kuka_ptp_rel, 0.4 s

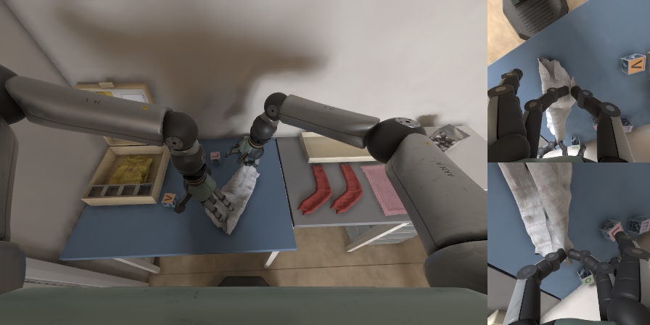R joints 77 19 -88 80 -67 -11 85, 603 -3 942, 15 27 -95, 47 83 31, 0, tips 0 -12 143, 23 78 145, 0 5 143, -23 78 145. L joints 102 32 -113 126 -71 -1 62, 399 130 987, 0 0 -100, 49 87 0, 0, tips 0 12 144, 23 -78 145, 0 -6 145, -23 -89 140. Torso joints 827. Base. Head 0 52. Camera 131 1 1546, 61 0 -79, 0 -100 0

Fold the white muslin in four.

R: PTP_REL {A1 1.04, A2 -0.39, A3 1.27, A4 -0.79, A5 0.27, A6 0.77, A7 -0.46}
